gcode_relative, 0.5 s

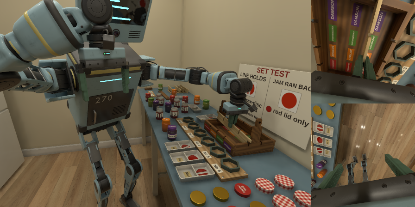R 489 -192 342, 0 0 -100, 0 -100 0, 110. L 602 397 89, -9 6 -99, -50 -87 0, 5. Base. Camera 922 -379 460, -72 61 -32, 65 76 -1

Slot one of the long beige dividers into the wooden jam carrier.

T2 G91 G1 X-3.4 Y2.6 Z-16.0 A-2.8 B-4.8 C0.0 S0.0
